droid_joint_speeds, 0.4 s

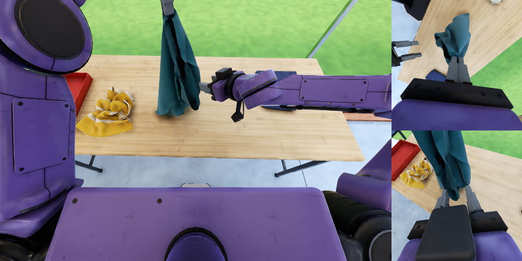R joints 112 54 75 138 -112 -60 83, 470 -45 359, 66 46 -59, 57 -82 1, 42. L joints 135 -10 22 34 35 -125 1, 596 78 517, 0 0 -100, 89 45 0, 4. Torso joints 839. Base. Head 0 64. Camera 112 0 734, 44 0 -90, 0 -100 0

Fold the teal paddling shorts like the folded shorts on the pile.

[-0.18, -0.57, 0.00, -0.11, -0.39, -0.63, 0.96, 0.61, 0.00, 0.00, 0.00, 0.00, 0.00, 0.00, 0.00, 0.94, 0.000, 0.000, 0.000, 0.000, 0.00, 0.00]
